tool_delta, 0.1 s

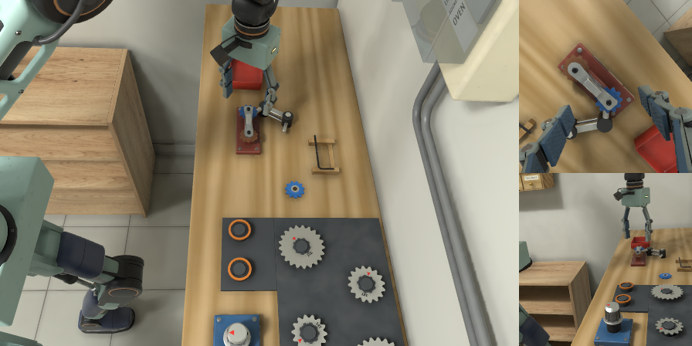R 14 670 632, 0 100 0, -89 0 46, 86. Base. Camera 769, 5 84 55, 100 -6 0

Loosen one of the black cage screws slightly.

R492501508501500501468 B500500500
